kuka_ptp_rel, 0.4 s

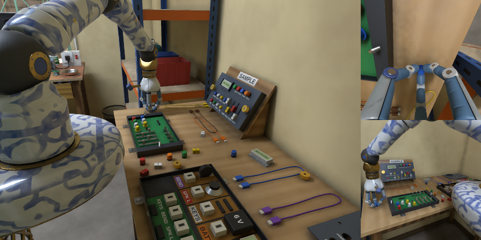R joints -59 62 -8 70 9 48 -20, 394 474 17, 0 0 -100, 35 94 0, 10, tips 0 -13 145, 11 6 145, -11 6 145. Torso joints 574. Base. Camera 200 -479 426, 30 85 -43, 95 -32 1

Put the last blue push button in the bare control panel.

PTP_REL {A1 0.24, A2 -7.85, A3 -0.05, A4 7.91, A5 -0.67, A6 -0.10, A7 -0.73}
GRIP(0.0)
SET_index({index_x -0.1, index_y 0.0, index_z 1.0})
SET_middle({middle_x 0.2, middle_y 0.9, middle_z 0.9})
